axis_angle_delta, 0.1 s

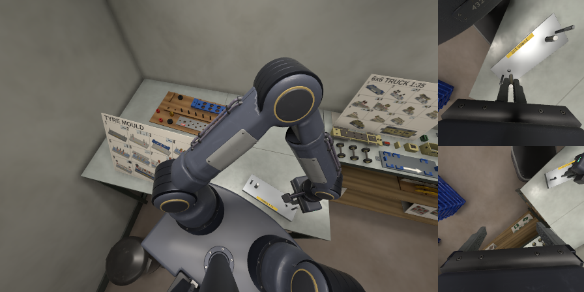R 331 -432 1157, 1 0 -100, 29 96 0, 110. L 295 -128 901, -1 1 -100, 71 71 0, 10. Base. Head 35 61. Camera 25 34 1575, 39 27 -88, 57 -82 0

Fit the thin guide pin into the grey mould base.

right position: 0.0 0.0 0.0
left position: -0.2 -0.8 -3.4; rotation: -0.14 -0.99 -0.07 0.7; gripper: 0.0
base: 0.0 0.0 0.0
head: -0.1 -0.1
